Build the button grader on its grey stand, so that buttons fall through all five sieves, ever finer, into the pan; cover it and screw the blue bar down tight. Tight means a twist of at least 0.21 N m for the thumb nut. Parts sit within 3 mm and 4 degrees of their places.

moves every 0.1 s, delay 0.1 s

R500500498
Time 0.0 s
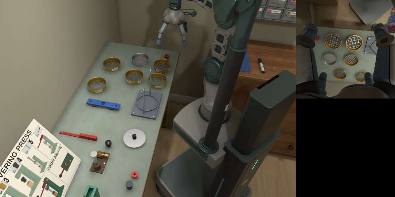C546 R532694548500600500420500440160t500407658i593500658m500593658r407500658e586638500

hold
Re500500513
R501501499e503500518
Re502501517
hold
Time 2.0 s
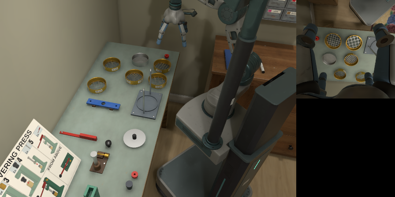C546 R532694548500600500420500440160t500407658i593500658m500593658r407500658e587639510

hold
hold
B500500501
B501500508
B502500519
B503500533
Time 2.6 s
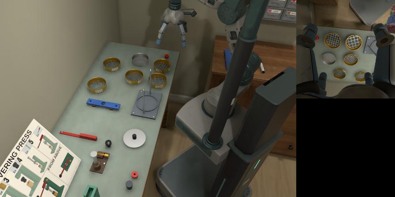C546 R530694547500600500421500438160t500407658i593500658m500593658r407500658e586639510

B504500545
R498501498 B505500555
B507500562
B507500568
B507500573
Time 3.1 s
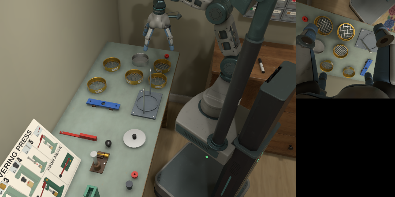C546 R510694535500600500434500425160t500407658i593500658m500593658r407500658e574638510

B508500575
B508500575
B507500572
B507500568
B506500560
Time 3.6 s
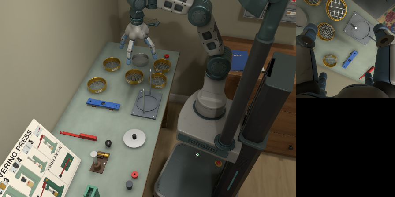C546 R484694509500600500460500408160t500407658i593500658m500593658r407500658e550638504

B505500552
B504500541
B503500529
R501501502 B502500515
R503501507
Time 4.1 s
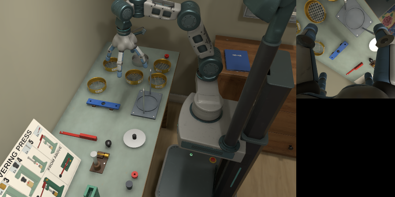C546 R474694492500600501474501404160t500407658i593500658m500593658r407500658e542638499

hold
hold
hold
hold
hold
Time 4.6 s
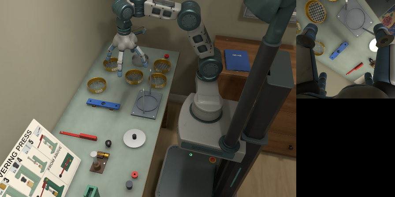C546 R475695495500600500473500404160t500407658i593500658m500593658r407500658e542638500

hold
R502506511500501500500t500503500i497500500m500497500r503500500 B500500500
R504513525500502500500t500505500i495500500m500495500r505500500
R506519538500505500500t500505500
R507522544500508500500t500501500i499500500m500499500r501500500
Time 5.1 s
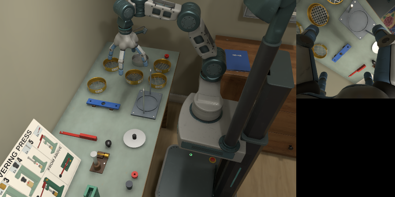C546 R476698502500600500471500404159t500411658i589500658m500589658r411500658e543641502

R507524546500511500500t500504501i493500502m500493502r507500502
R507524547500513500500t500502500i498500500m500498500r502500500
R507524548500513500500t500504501i493500502m500493502r507500502
R507524548501513501500t500509502i486500503m500486503r514500503
R508524548501513501500t500501500i499500500m500499500r501500500
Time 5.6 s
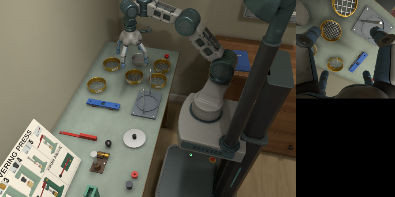C546 R479711527501600499452500412148t500416659i583500659m500583659r417500659e544653511

R508524548501513500500t500503500i496500500m500496500r504500500
R507524548500512500500t500494498i509500497m500509497r491500497
R507525548500512500500
R507524548501513501500
R507524547501513501500
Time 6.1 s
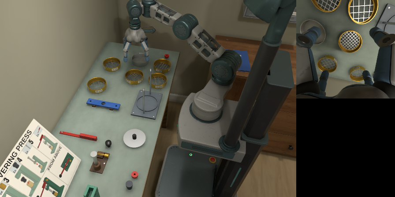C546 R483725553501600499433500426151t500414658i585500658m500585658r415500658e544666524

R507524547501513500500
R506524547501513500500
R506526546501512500500
R506528543501510500500
R504529532501506500500
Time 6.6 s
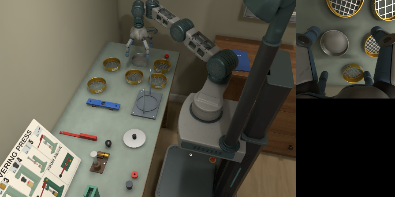C546 R487738578501600499417500444153t500414657i586500658m500586658r414500658e543680538

R502527520501503500500
R500517509
hold
R499499499501500501500
hold
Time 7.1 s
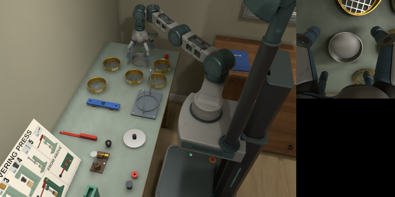C546 R488748586500600500415500447153t500414657i586500658m500586658r414500658e541691543

hold
hold
R499500500
Re501501494
hold
hold
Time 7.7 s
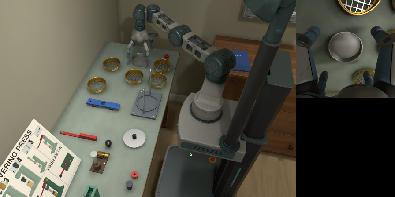C546 R488748586500600500415500447153t500414657i586500658m500586658r414500658e542691542

hold
R499515500t500505500i496500500m500496500r504500500
R498528500t500512500i489500500m500488500r512500500
R498532500t500512500i489500500e496531486
R499526500t500511500i489500500m500489500r511500500e496520483
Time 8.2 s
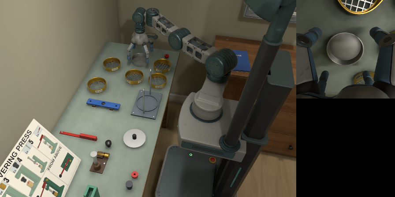C546 R487754586500600500415500447142t500420658i582500658m500581658r419500658e541697542

R501519497t500512500i489500500m500489500r511500500
R501513499t500512500i489500500m500489500r511500500
R500507501t500510500i489500500m500489500r511500500
Rt500505500i491500500m500496500r504500500e497496496
Rt500498500i496500500m500501500r504500500
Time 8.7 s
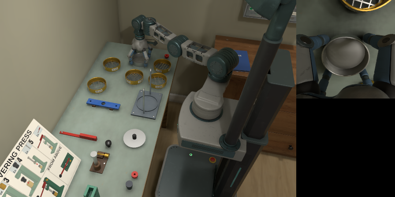C546 R487763586500600500415500447106t500439658i563500658m500564658r437500658e540703537

Rt500503500m500496500
R500497499t500509499i489500499m500486499r513500499
R500486496t500515499i479500498m500477498r522500498
R501473490t500516498i476500497m500476497r524500497
R503463479
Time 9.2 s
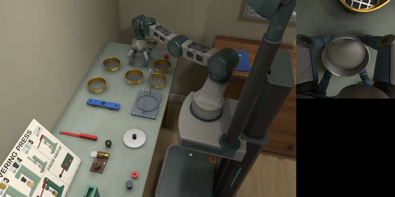C546 R487761585500600500415500447104t500440657i561500658m500563658r438500658e541702537

R504459469t500514498i478500497r522500497
R504459462t500513499i480500498m500478498r521500498
R505461459m500479498r520500498
R505463458t500512499i481500498m500480498r519500498
R505463458i482500498m500481498
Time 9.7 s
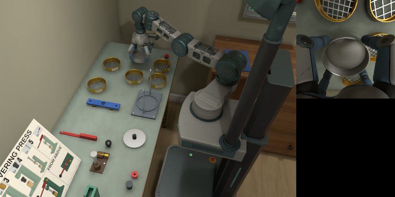C546 R489741569500600501415500447103t500440657i561500658m500563658r438500658e545694526

R505463458e520420466
R506463457e525380465
R509462451r518500498e526397464
R511457443e525419463
R511454444e523441469
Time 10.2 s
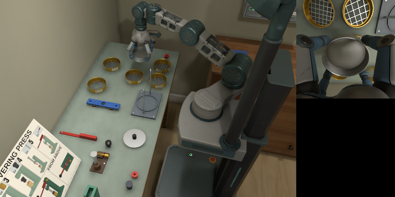C546 R491724550500600500415500447103t500440657i561500658m500563658r438500658e552663512

R508466452t500511499e519462476
R506473454e516470480
R506474450e516475481
R507480447e516479482
R507488447e515481485
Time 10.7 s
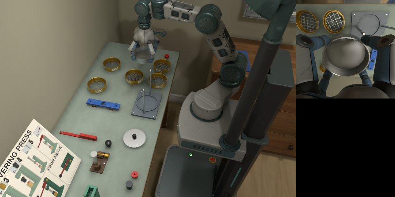C546 R496704519499600501415500447103t500440657i561500658m500563658r438500658e566638495

R507497446e514484489
R506506447e510487493
R505523459e504491498
R503539472e496495501
R502549486
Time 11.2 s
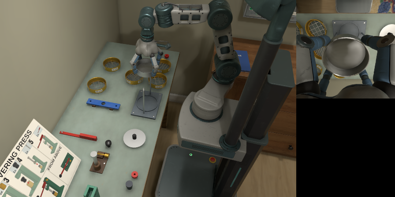C546 R499709494500600501415500447103t500440657i561500658m500563658r438500658e570631491

R501553495
R500555500
R500555501
R500554501
R500552500
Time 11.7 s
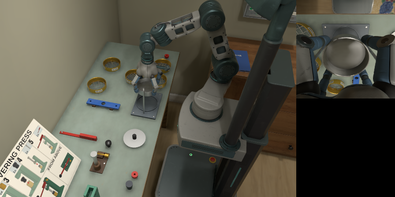C546 R499735492500600500415500447103t500440657i561500658m500563658r438500658e562634491

R500543500
R500531500
R500516501
R500505501
R500500500
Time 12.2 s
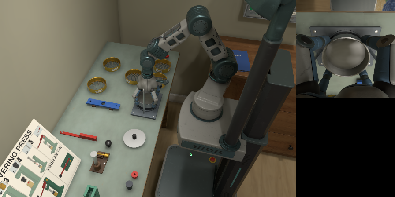C546 R499755492500600500415500447103t500440657i561500658m500563658r438500658e552640492

hold
R500500500
R501505500
R501510500
R500510500
R500508500
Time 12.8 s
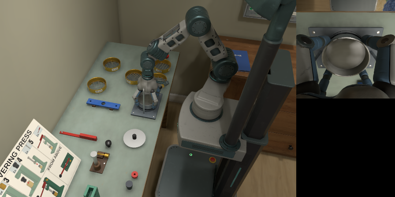C546 R499757492500600500415500447103t500440657i561500658m500563658r438500658e550641492

R500506500
R500504499
R500502499
hold
hold
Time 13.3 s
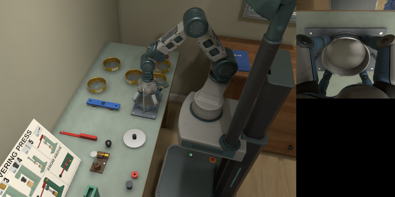C546 R499760492500600500415500447105t500439657i562500658m500563658r437500658e548642492

R500500500t500506500i491500500m500491500r509500500
R500499500t500499500i501500500m500499500r500500501
Rt500498500i502500500m500502500r498500500
R500497500t500496500i504500500m500504500r496500500
R500487500t500489500i510500500m500510500r490500500
R501475500t500478500i521500500m500521500r479500500
R500462500i520500500m500519500r480500500
R500452500t500488500r487500499
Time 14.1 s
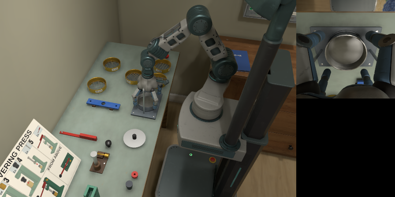C546 R499750492500600500415500447145t500418658i581500658m500582658r419500658e554637492

R500447500t500495500
R499445500
R498445504
R496447509
R492454522e506499504
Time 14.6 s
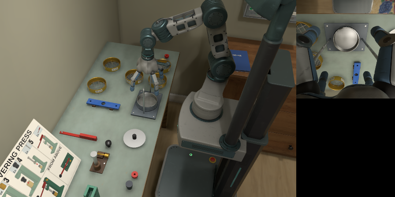C546 R499721494499600500415499447155t500413657i586500658m500587658r413500657e567631493

R487463534
R484476543
R481487549
R480493552
R481496552
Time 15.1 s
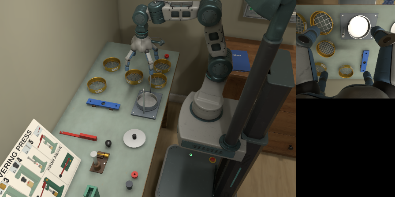C546 R490709516500600499415500447155t500413657i586500658m500587658r413500657e560633500

R481498552
R481503551
R483516546
R486531538e476519520
R491544524e484520514
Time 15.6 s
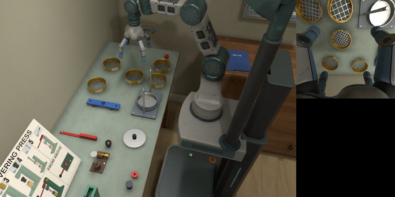C546 R481715541501600499415500447155t500413657i586500658m500587658r413500657e546640511

R496552511
R498555502
R499555500
R500548500
R501538499
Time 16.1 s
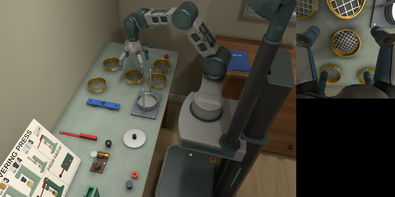C546 R480740544500600500415500447155t500413658i586500658m500587658r413500657e541647515

R501521499
R500508499
R500500500
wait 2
R500500500
R499508500t500512500i489500500m500489500r512500500
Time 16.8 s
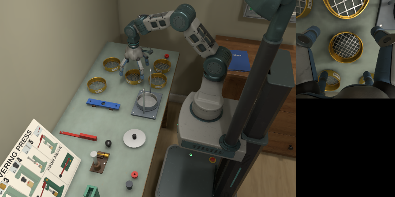C546 R480747544500600500415500447155t500413658i586500658m500587658r413500657e538650516

R497521499m500488500
R497528499t500511500i490500500m500489500r511500500e490515504
R498527499t500511500i490500500m500490500r511500500e493515503
R500521500t500511500i490500500m500489500r512500500
R501515500t500511500i490500500m500489500r511500500
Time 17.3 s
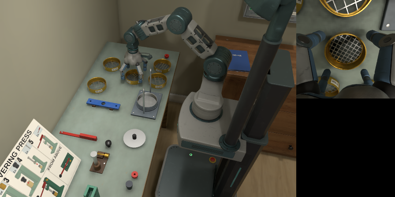C546 R479758544500600500415500447126t500429658i573500658m500573658r427500658e535655517

R500509500t500504500i490500500m500489500r510500500
Rt500500499i492500500m500496500r505500500
Rt500499500i501500500m500502500r499500500
Rt500506500i493500500m500492500r508500500
Rt500513500i484500499m500482499r518500499
R500493500t500517498i476500497m500475497r525500497
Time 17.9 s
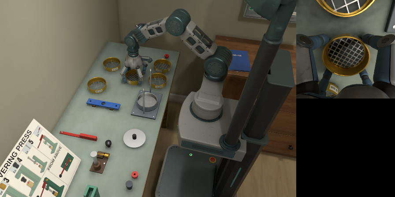C546 R479762544500600500415500447106t500438658i563500658m500563658r438500658e534657518

R500480500t500515498
R500466500
R500454499
R500448499
R500446498e513484493
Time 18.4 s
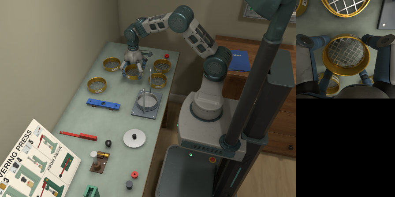C546 R479746544500600500415500447104t500439657i562500658m500562658r439500658e539648515

R503448492
R507451482
R510456472
R512462465
R514466462
